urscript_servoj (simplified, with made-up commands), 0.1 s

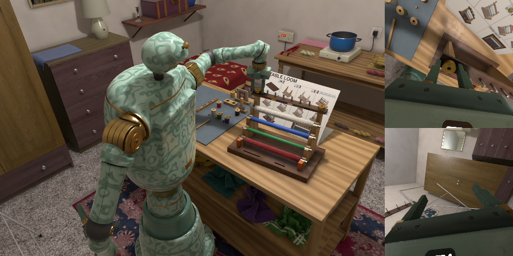R joints 1 38 -108 55 -83 108 -144, -230 -271 786, -80 45 41, -14 51 -85, 110. L joints -53 74 75 116 139 -134 -26, 289 525 1067, 0 -1 -100, 100 6 0, 38. Torso joints 347. Base. Camera 627 -808 1767, -40 73 -56, 90 44 -7
right: servoj([0.0214, 0.6602, -1.8805, 0.9528, -1.4471, 1.8927, -2.5054])
right: rq_move(0)
left: servoj([-0.9265, 1.2833, 1.3015, 2.0282, 2.4226, -2.3442, -0.4558])
left: rq_move(167)
set_torso([0.347])
set_base([0.000, 0.000, 0.0000])

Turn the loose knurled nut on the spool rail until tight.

right: servoj([0.0211, 0.6571, -1.8809, 0.9467, -1.4469, 1.8950, -2.5096])
left: servoj([-0.9313, 1.2823, 1.3032, 2.0267, 2.4213, -2.3402, 0.0263])
set_torso([0.348])
